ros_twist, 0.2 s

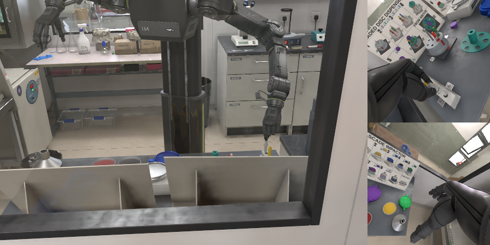R 531 -202 465, 0 0 -100, 100 0 0, 81, tips 13 -10 103, 18 89 104, 3 90 105, -11 90 102, -24 88 86. L 250 506 80, 0 -1 -100, -100 1 0, 0, tips 12 -31 104, 13 -50 105, 6 -37 59, -9 -34 53, -17 -33 47. Base. Camera 1489 696 718, -83 -36 -42, -39 92 -3

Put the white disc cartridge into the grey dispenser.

right_twist: {linear: {x: 0.000, y: 0.000, z: 0.000}, angular: {x: 0.00, y: 0.00, z: 0.00}}
right_gripper: {position: 0.081}
right_thumb: {thumb_x: 0.000, thumb_y: 0.000, thumb_z: 0.000}
right_index: {index_x: 0.000, index_y: 0.000, index_z: 0.000}
right_middle: {middle_x: 0.000, middle_y: 0.000, middle_z: 0.000}
right_ring: {ring_x: 0.000, ring_y: 0.000, ring_z: 0.000}
right_little: {little_x: 0.000, little_y: 0.000, little_z: 0.000}
left_twist: {linear: {x: 0.101, y: -0.130, z: 0.089}, angular: {x: 0.00, y: 0.00, z: 0.00}}
left_gripper: {position: 0.000}
left_thumb: {thumb_x: 0.000, thumb_y: 0.000, thumb_z: 0.000}
left_index: {index_x: 0.000, index_y: 0.000, index_z: 0.000}
left_middle: {middle_x: 0.000, middle_y: 0.000, middle_z: -0.008}
left_ring: {ring_x: 0.000, ring_y: 0.000, ring_z: -0.007}
left_little: {little_x: -0.004, little_y: 0.001, little_z: -0.006}
cmd_vel: {linear: {x: 0.000, y: 0.000}, angular: {z: 0.00}}
